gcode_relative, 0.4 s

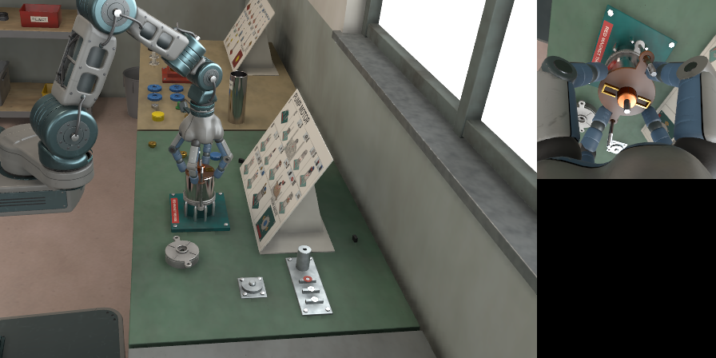R 462 -16 137, 0 0 -100, 91 -42 0, 71, tips 0 -44 157, 45 0 157, 0 45 157, -45 0 157. Base. Camera 242 -1373 919, 25 83 -50, 97 -24 8

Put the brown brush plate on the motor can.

G91 G1 X0.0 Y0.0 Z0.0 A0.0 B0.0 C0.0 S80.4
M100 (thumb) 0.0 -13.1 1.6
M100 (index) 17.3 0.0 2.9
M100 (middle) 0.0 17.7 2.9
M100 (ring) -17.4 0.0 2.8
